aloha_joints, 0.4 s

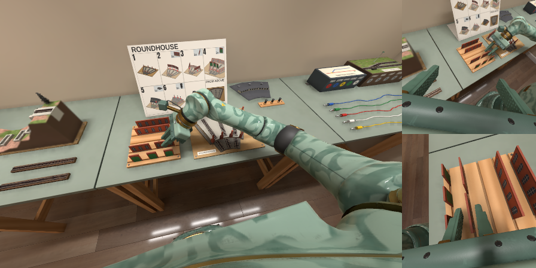R joints 57 22 -58 101 -132 81 -48, 462 40 56, 4 67 -74, 100 -6 0, 24. L joints 69 123 -44 132 -53 62 -54, 337 348 324, 54 -54 -64, -71 -70 -1, 110. Torso joints 326. Base. Camera 143 -19 475, 59 -16 -79, -25 -97 0
[1.208, 2.143, -0.766, 2.297, -0.928, 1.076, -0.950, 1.00, 0.988, 0.387, -1.020, 1.759, -2.305, 1.419, -0.837, 0.22, 0.326, 0.000, 0.000, 0.000]

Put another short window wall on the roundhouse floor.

[1.208, 2.143, -0.766, 2.297, -0.928, 1.076, -0.950, 1.00, 0.999, 0.390, -1.018, 1.769, -2.304, 1.429, -0.829, 0.00, 0.326, 0.000, 0.000, 0.000]
